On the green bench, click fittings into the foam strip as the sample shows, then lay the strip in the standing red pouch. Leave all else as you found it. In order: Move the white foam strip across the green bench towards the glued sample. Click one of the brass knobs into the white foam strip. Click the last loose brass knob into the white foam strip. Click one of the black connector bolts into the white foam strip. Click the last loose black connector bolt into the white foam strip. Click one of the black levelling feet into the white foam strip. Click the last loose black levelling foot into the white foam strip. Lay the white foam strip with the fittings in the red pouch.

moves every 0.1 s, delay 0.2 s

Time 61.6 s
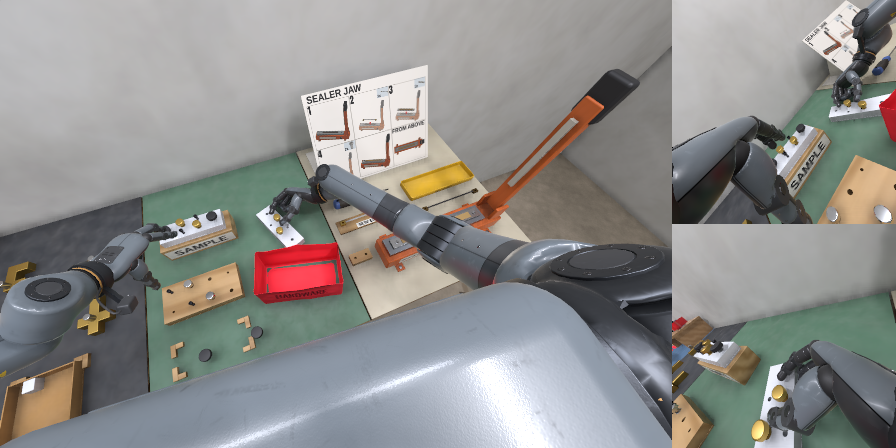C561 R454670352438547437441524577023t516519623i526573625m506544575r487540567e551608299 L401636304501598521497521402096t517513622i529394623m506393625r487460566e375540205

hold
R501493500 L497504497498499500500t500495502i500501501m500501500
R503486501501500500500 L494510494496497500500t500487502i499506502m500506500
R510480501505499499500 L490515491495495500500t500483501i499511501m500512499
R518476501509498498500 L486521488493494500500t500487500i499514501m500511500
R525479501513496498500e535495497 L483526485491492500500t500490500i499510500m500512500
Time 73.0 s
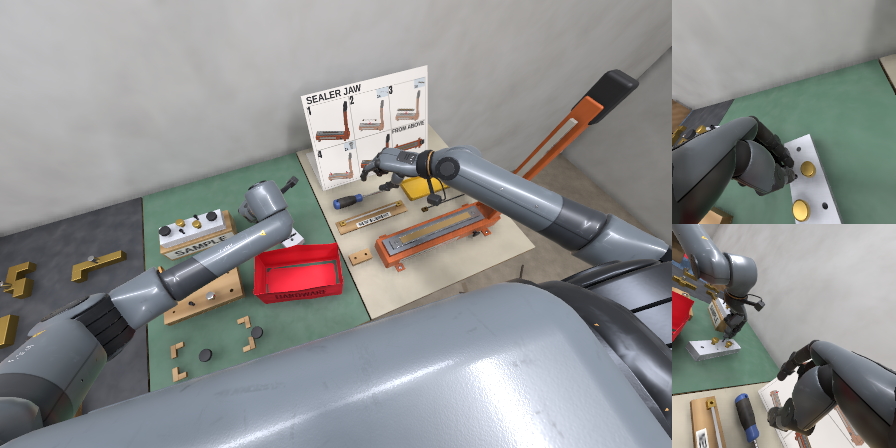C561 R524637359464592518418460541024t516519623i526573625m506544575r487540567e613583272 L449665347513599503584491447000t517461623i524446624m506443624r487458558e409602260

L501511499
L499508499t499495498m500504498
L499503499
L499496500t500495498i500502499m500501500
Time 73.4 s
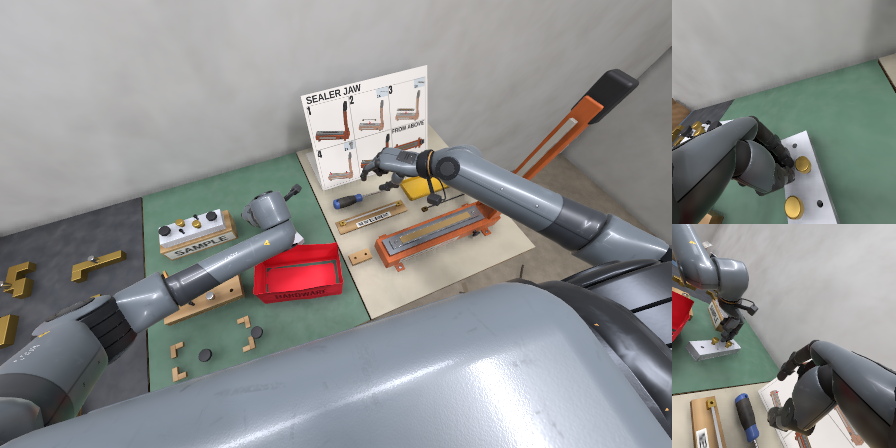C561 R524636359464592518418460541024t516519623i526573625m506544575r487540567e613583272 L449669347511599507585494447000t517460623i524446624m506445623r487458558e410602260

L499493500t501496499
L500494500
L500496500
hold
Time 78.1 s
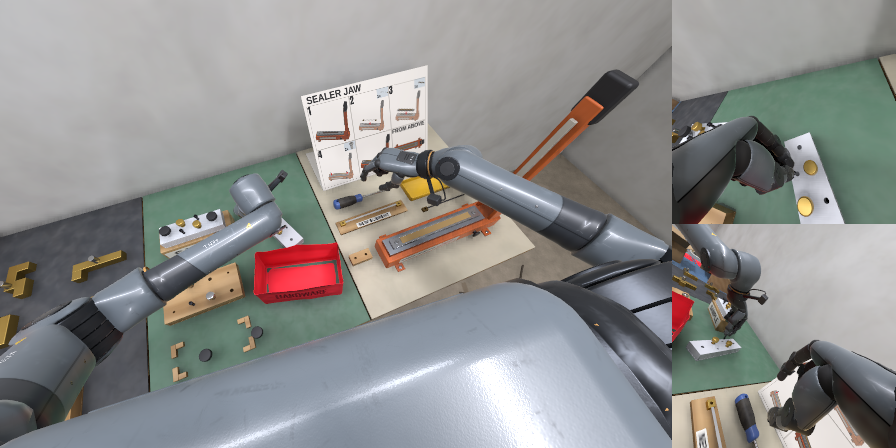C561 R524637359464592518418460541024t516519623i526573625m506544575r487540567e614583272 L448662347524597496583478449000t517458623i524447624m506445624r487459560e407600261

L501498502495500502500
L500500501
L500502500
hold
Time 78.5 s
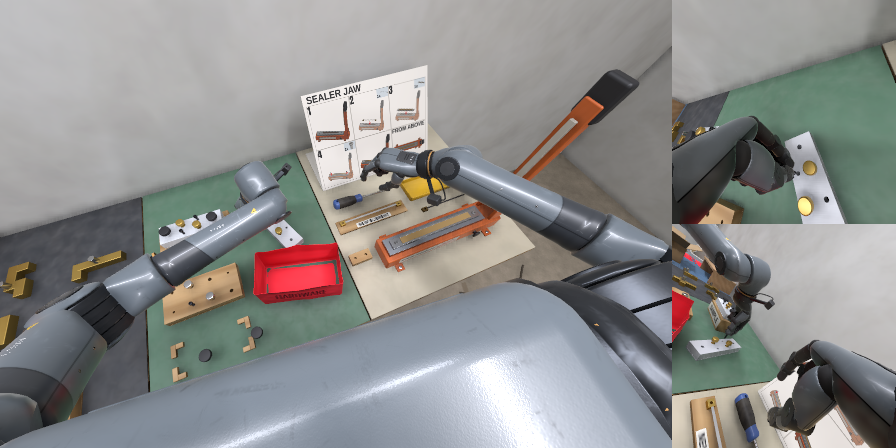C561 R524637359464592518418460541024t516519623i526573625m506544575r487540567e613583272 L448662347520597487584476451000t517458623i524447624m506445624r487459560e410599264

L500501500
hold
hold
hold
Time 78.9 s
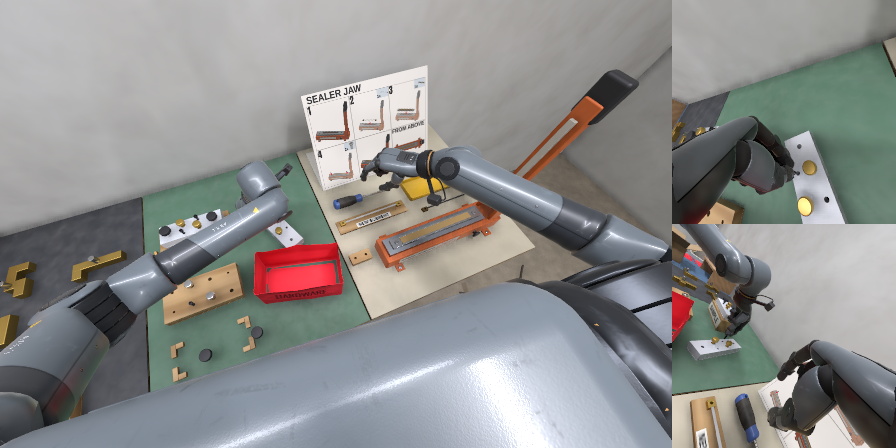C561 R524637359464592518418460541024t516519623i526573625m506544575r487540567e613583272 L448662347520597487584476451000t517458623i524447624m506445624r487459560e410599264

L501498500498500503500
L502497500496500507500
L502498501496500508500
L502499501497500507500
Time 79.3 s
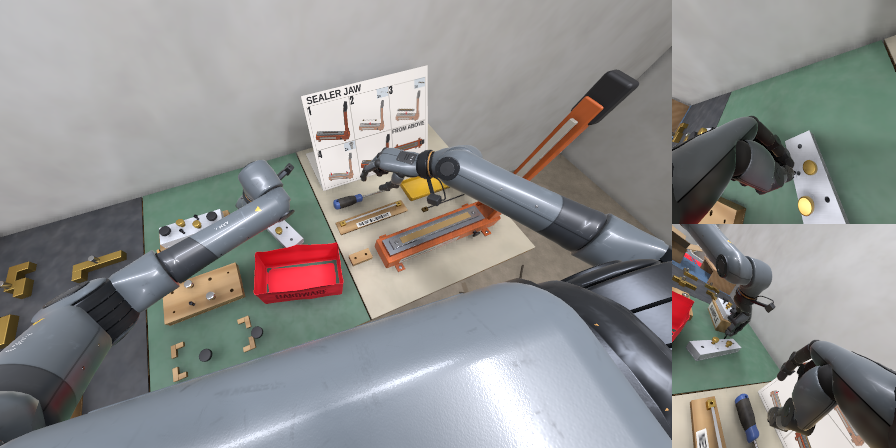C561 R524637359464592518418460541024t516519623i526573625m506544575r487540567e614583272 L448662348516598484585479452000t517458623i524447624m506445624r487459560e412598267

L501500501498500505500
hold
L500501499
hold
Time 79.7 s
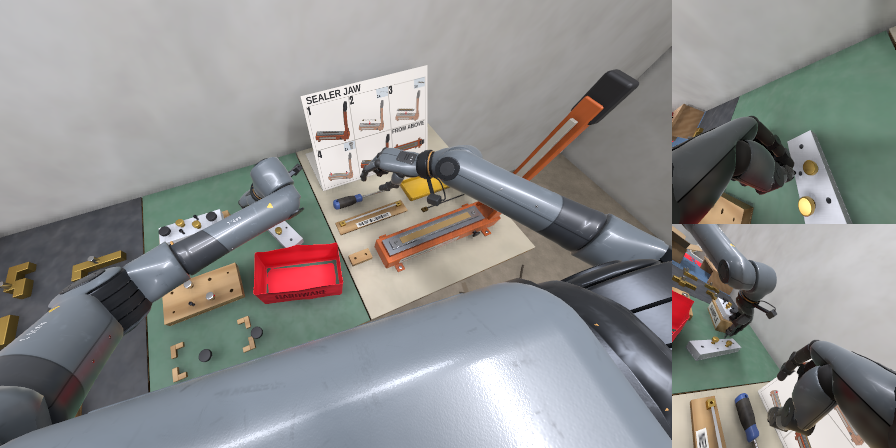C561 R524637359464592518418460541024t516519623i526573625m506544575r487540567e613583272 L449662348508598481586483452000t517458623i524447624m506445624r487459560e415598270

L500501500
hold
hold
hold
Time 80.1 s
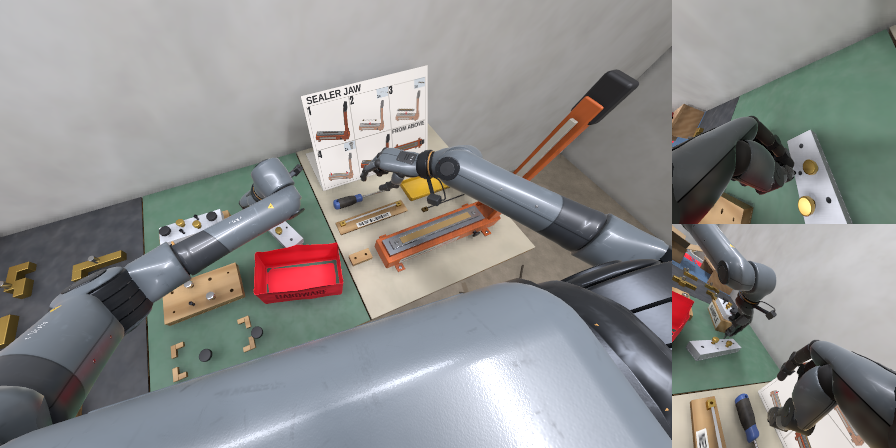C561 R524637359464592518418460541024t516519623i526573625m506544575r487540567e613583272 L449662348508598481586483452000t517458623i524447624m506445624r487459560e415598270

L501500499502500501500
L502500498505500503500
L503500497507500505500
L504501497508500506500e499502498
L504502498507500505500e499501499
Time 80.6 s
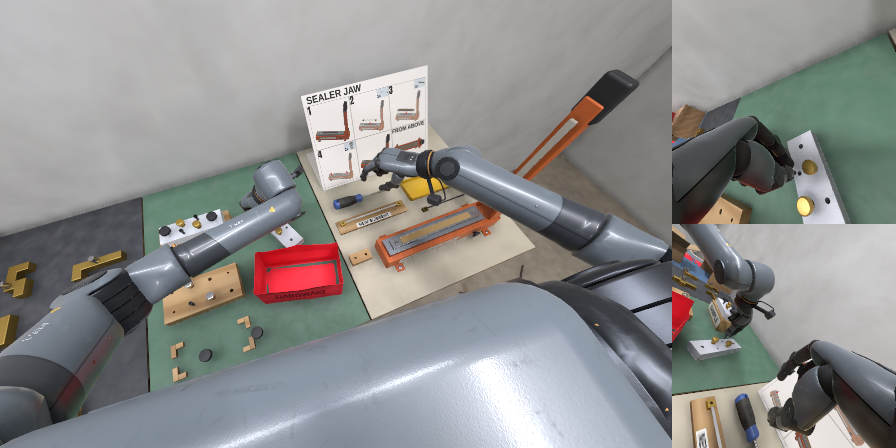C561 R524637359464592518418460541024t516519623i526573625m506544575r487540567e614583272 L449662347505599486587489451000t517458623i524447624m506445624r487459560e415599268

L503501499505500504500
L501502499503500502500
L500504499
hold
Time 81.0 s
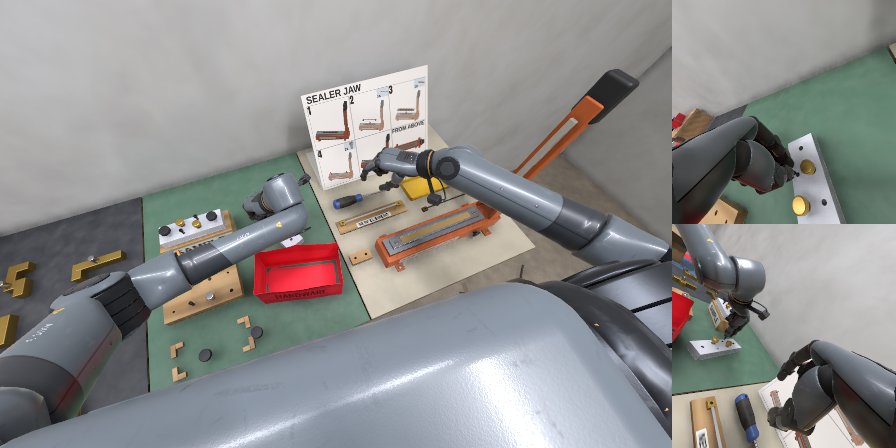C561 R524636359464592518418460541024t516519623i526573625m506544575r487540567e614583272 L450663347498600496587499451000t517458623i524447624m506445624r487459560e415599268

L500501500
hold
hold
hold
L500500499
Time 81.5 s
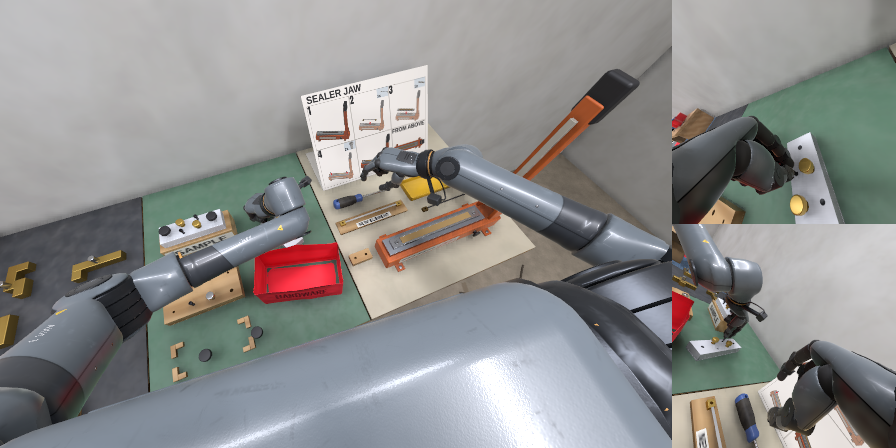C561 R524636359464592518418460541024t516519623i526573625m506544575r487540567e614583272 L450664347498600496587500451000t517458623i524447624m506445624r487459560e415600268

L500501499
L499503499
L500504500
L500505500
L500506500
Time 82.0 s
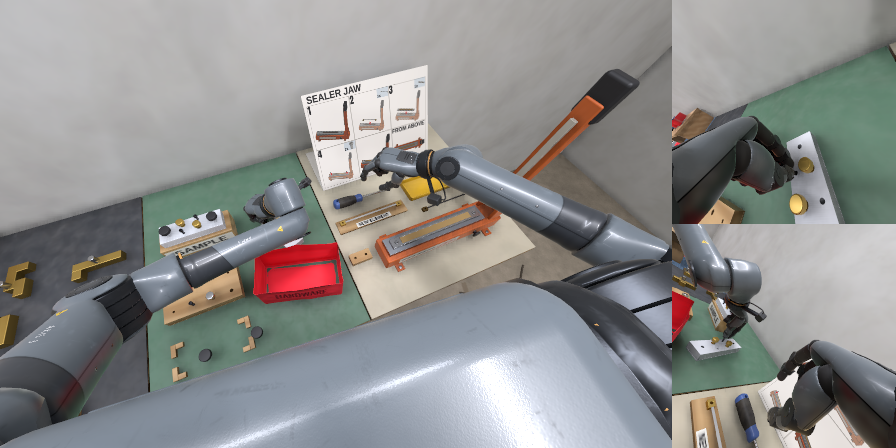C561 R524636359464592518418460541024t516519623i526573625m506544575r487540567e614583272 L450665347498600496587499451000t517458623i524447624m506445624r487459560e415600268

hold
hold
hold
L500503500499500501500
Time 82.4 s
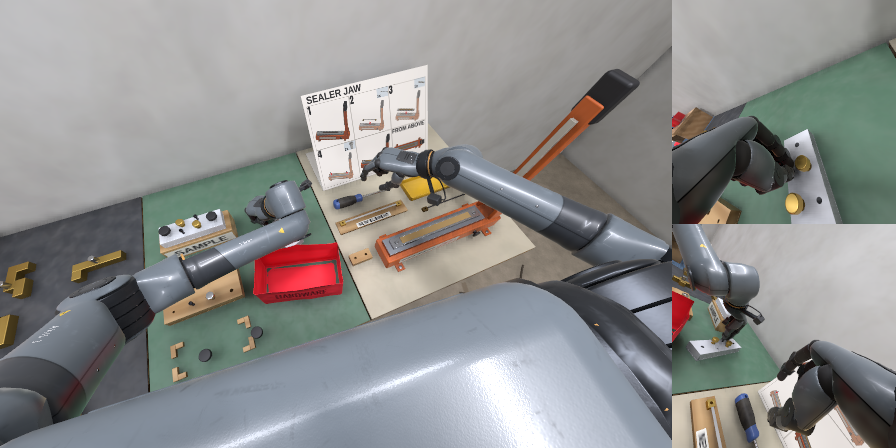C561 R524636359464592518418460541024t516519623i526573625m506544575r487540567e614583272 L450666347498600496587499451000t517458623i524447624m506445624r487459560e416600267

L500506501498500502500
L501506501498500502500
L501505500
L500503500
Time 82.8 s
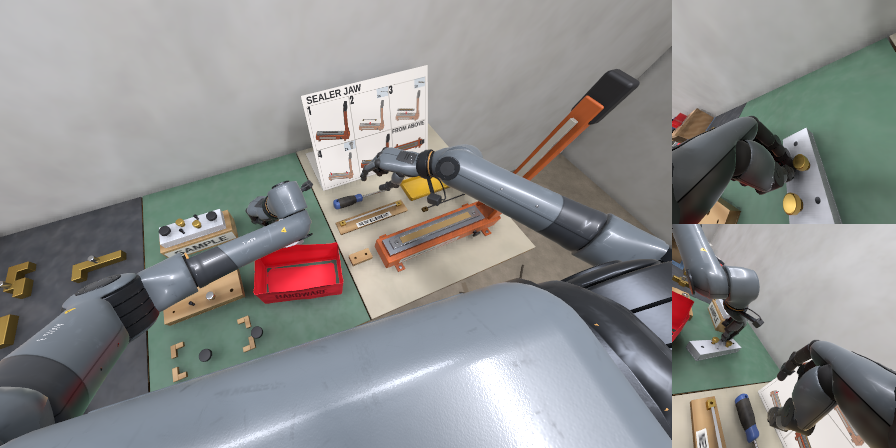C561 R524636359464592518418460541024t516519623i526573625m506544575r487540567e614583272 L450668347496600494587500451000t517458623i524447624m506445624r487459560e418600269

hold
L500500500
hold
hold
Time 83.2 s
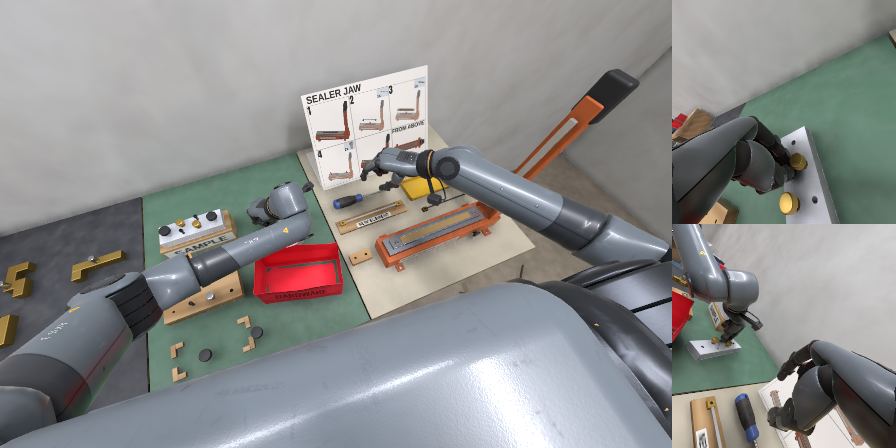C561 R524636359464592518418460541024t516519623i526573625m506544575r487540567e614583272 L450669347496600493587500451000t517458623i524447624m506445624r487459560e418601269

Lt500502500i500498500m500499500r500500502
Lt500507501i501493501m500495501r500501505
Lt500511501i501490501m500492501r500501505
Li501491500m500493500r500501504
Li501493500
Lm500499500
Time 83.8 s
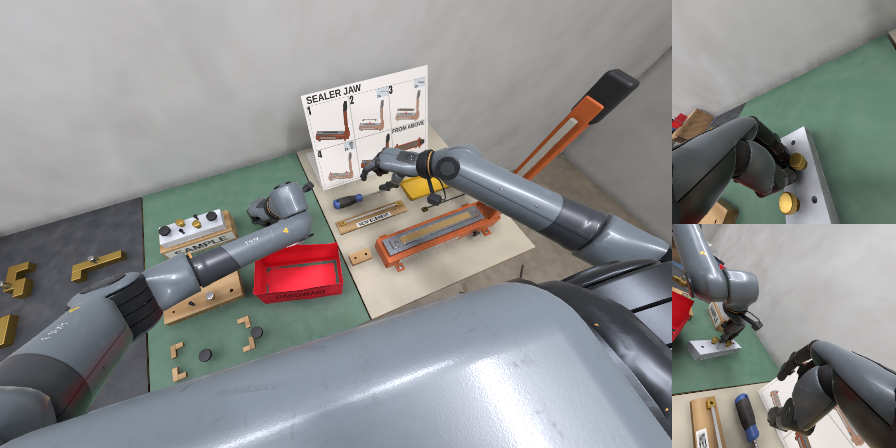C561 R524636359464592518418460541024t516519623i526573625m506544575r487540567e614583272 L450669347496600494587500451013t517468624i525438624m506438625r487460565e418601269

Lt500502500i500500501
Li500501500
hold
Li500501500
L500497500
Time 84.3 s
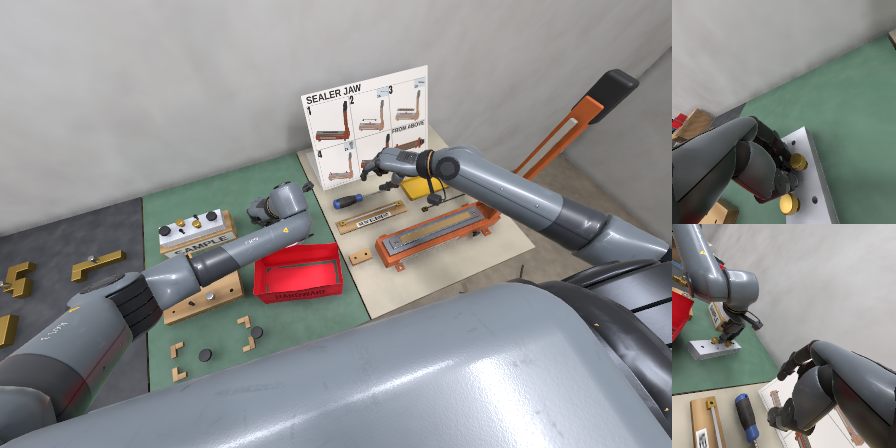C561 R524636359464592518418460541024t516519623i526573625m506544575r487540567e614583272 L450669347496600494587500451017t517470624i525436624m506436625r487460566e418601269

L500495500
L500496500
hold
hold
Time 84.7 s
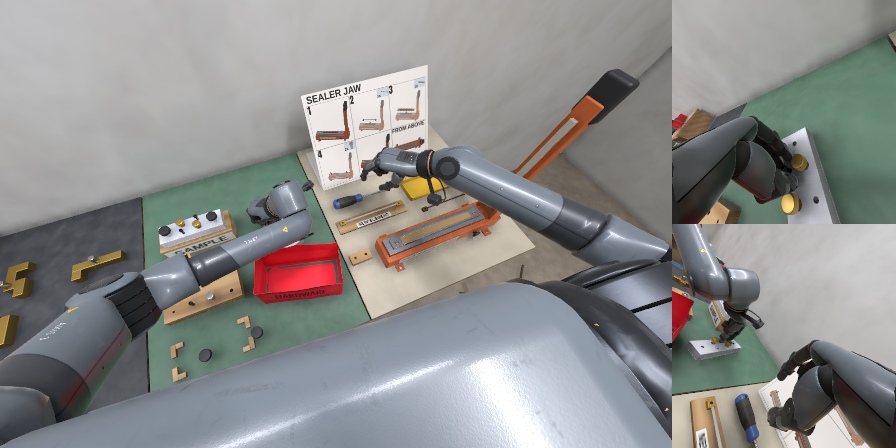C561 R524636359464592518418460541024t516519623i526573625m506544575r487540567e614583272 L451668347496600494587500451017t517470624i525436625m506436625r487460566e418600269

hold
L499499500t500495500i499506500m500505500
L499498500
Lt500495500i499506500m500506500
Lt500495500i499506500m500506500
Lt500495500i499506500m500506500
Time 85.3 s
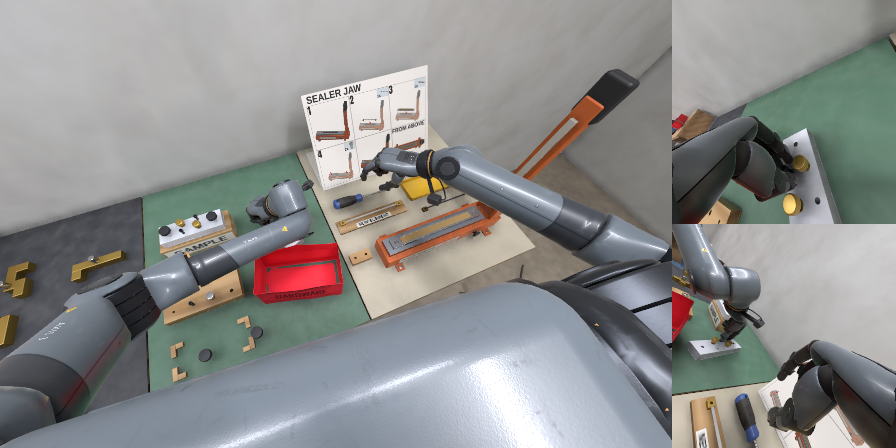C561 R524636359464592518418460541024t516519623i526573625m506544575r487540567e614583272 L450667347496600494587500451009t517466624i525442625m506441625r487460566e417600269

Lt500495500m500503500
Lt500496499i500503499m500502499
Lt501491496i500505497m500504497r500499498
Lt501486495i499507497m500507496r500500497
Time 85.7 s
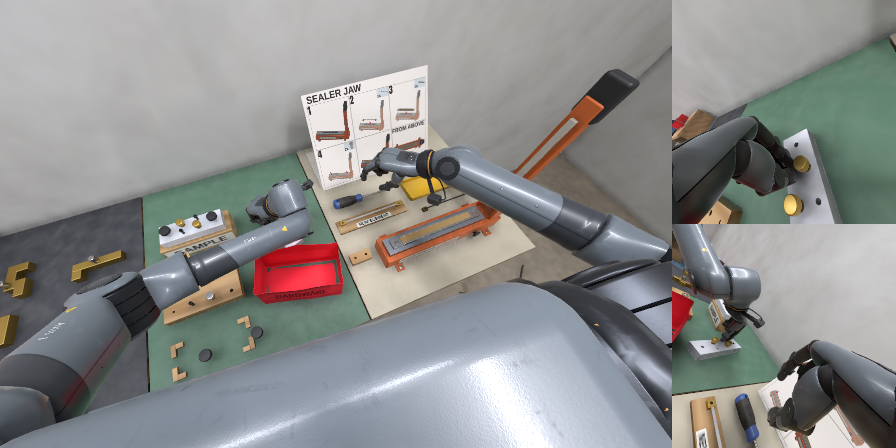C561 R524636359464592518418460541024t516519623i526573625m506544575r487540567e614583272 L450667347496600494587500451001t517463624i524446626m506445626r487460566e417600269

Lt501491496i500505498m500505497r500500497
Lt500492497r500500497
L500502500r500500497
L500504500r500500497
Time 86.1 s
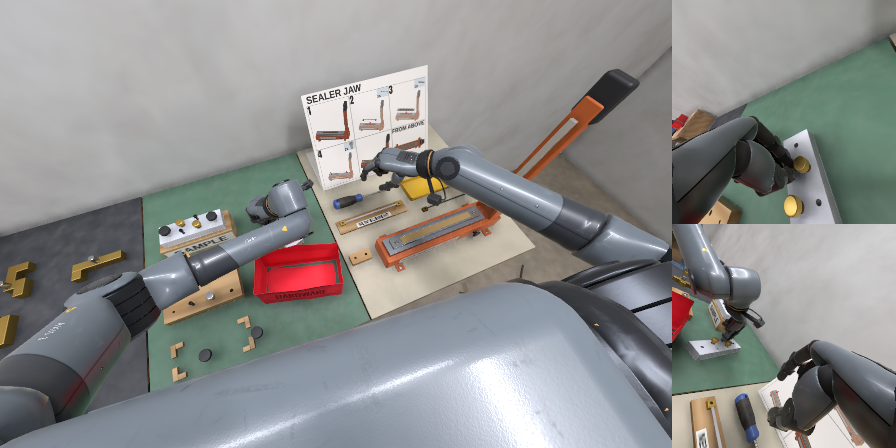C561 R524636359464592518418460541024t516519623i526573625m506544575r487540567e614583272 L450667347496600494587500451000t517461623i524447625m506445624r487460563e417600269

L500504499
L500504499t501491497i500505498m500505498r500499497
L500504500499500500500t501489497i500506498
L500503500t501488496m500506498r500499498
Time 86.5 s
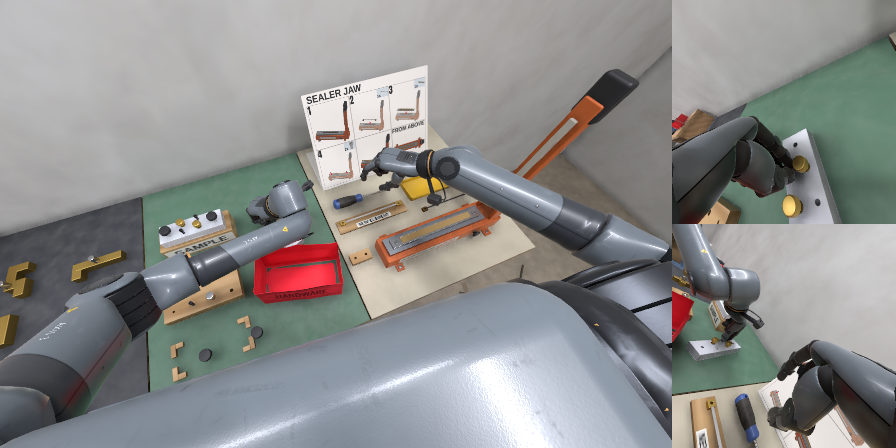C561 R524636359464592518418460541024t516519623i526573625m506544575r487540567e613583272 L450668347496600494587501451000t517461623i524448624m506446624r487460560e418601269

L500498500m500506497r500499499
L500494500i500506497r500499499
L499495500r500499499
L500496500
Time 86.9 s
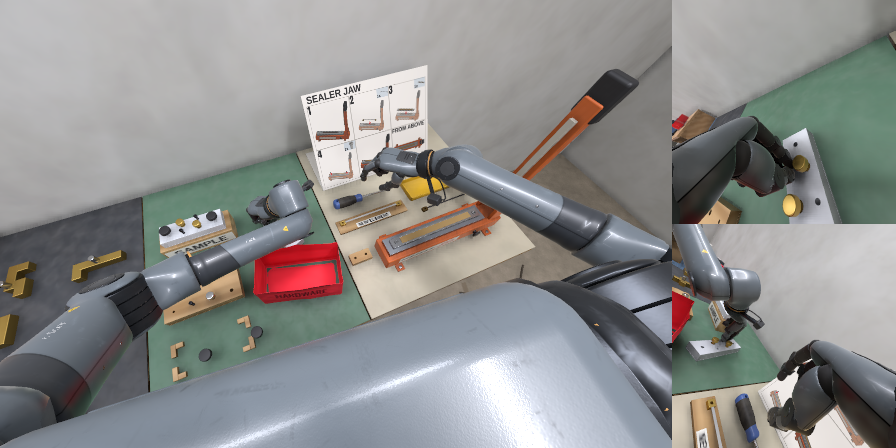C561 R524636359464592518418460541024t516519623i526573625m506544575r487540567e613583272 L450667347496600493587500451000t517461623i524448625m506446624r487458557e418600269

Lt501493498i500503500m500504499
L500499500
Li500502499
Lt502494498i500503499m500505498
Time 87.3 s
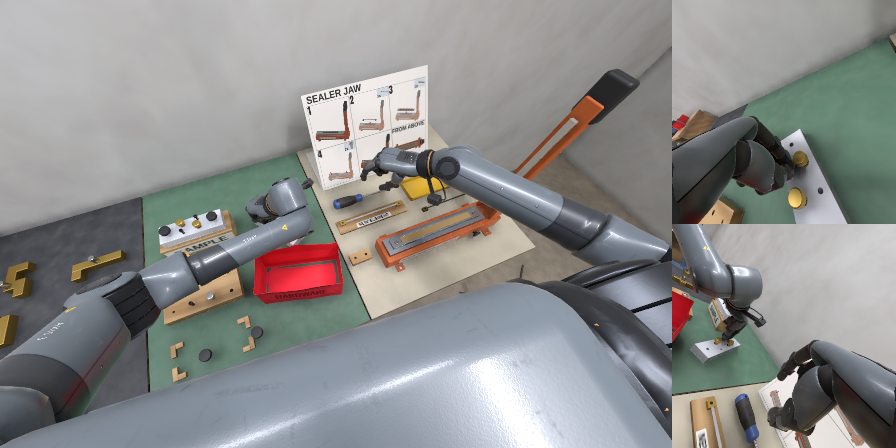C561 R524636359464592518418460541024t516519623i526573625m506544575r487540567e613583272 L450666347496600493587500451000t517457622i524451624m506446624r486457556e417600269

hold
hold
Lt503492497i500506498m500504498
Lt503491497m500505498
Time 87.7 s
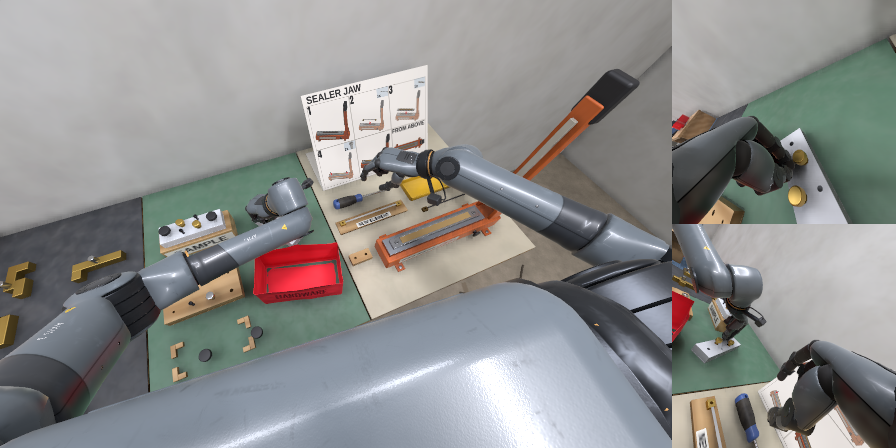C561 R524636359464592518418460541024t516519623i526573625m506544575r487540567e614583272 L450666347496600493587500451000t515457622i524449624m506448624r486457556e417600269

Lt503490496i499507497
L500502500
L500504500m500505497
hold
hold
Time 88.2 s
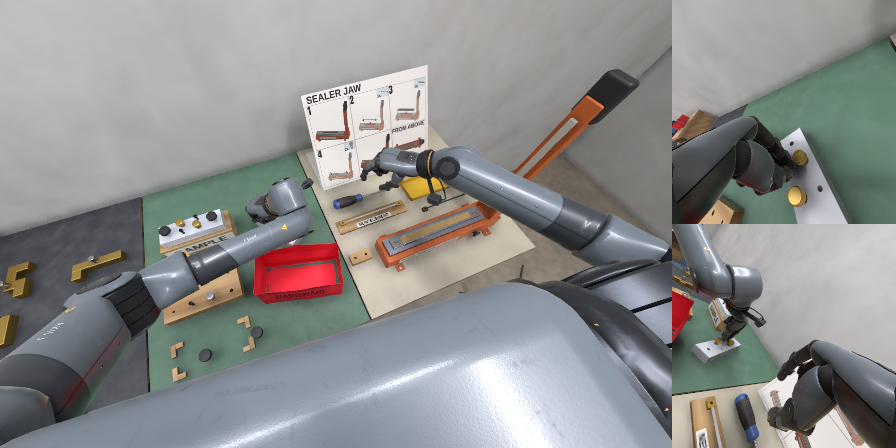C561 R524636359464592518418460541024t516519623i526573625m506544575r487540567e614583272 L450667347496600493587500451000t515457622i524450624m506449624r486457556e418600269

L501502499
R500500500 Lt503495499i500502499m500501499r500501502
L502502499t502505500i501491501m500493500r500501505
L502501498t502512502i501488501m500489501r500503507
L501498499t501512502i501487501m500489501r500502507
